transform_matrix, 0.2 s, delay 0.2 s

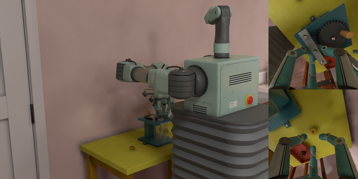R 594 -239 85, 0 0 -100, 52 -85 0, 39, tips 0 -28 146, 24 14 147, -23 13 146. L 468 -83 162, 0 0 -100, 100 0 0, 16, tips 0 23 146, 9 -9 144, -9 -9 144. Base. Camera -829 1146 661, 76 -62 -20, -63 -77 -3
right matrix: 0.854 0.520 -0.001 0.594 0.520 -0.854 0.001 -0.239 0.000 -0.002 -1.000 0.085; gripper: 0.039; thumb: 0.000 -0.028 0.146; index: 0.024 0.014 0.147; middle: -0.023 0.013 0.146
left matrix: 0.002 1.000 0.005 0.468 1.000 -0.002 0.001 -0.083 0.001 0.005 -1.000 0.162; gripper: 0.016; thumb: 0.000 0.023 0.146; index: 0.009 -0.009 0.144; middle: -0.009 -0.009 0.144
base: 0.000 0.000 0.000

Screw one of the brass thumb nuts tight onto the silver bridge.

right matrix: 0.854 0.520 0.000 0.594 0.520 -0.854 0.001 -0.238 0.000 -0.001 -1.000 0.068; thumb: 0.000 -0.027 0.146; index: 0.023 0.014 0.147; middle: -0.024 0.013 0.146
left matrix: 0.002 1.000 0.003 0.467 1.000 -0.002 0.001 -0.083 0.001 0.003 -1.000 0.162; gripper: 0.002; thumb: 0.000 0.014 0.143; index: 0.005 -0.003 0.141; middle: -0.005 -0.003 0.141
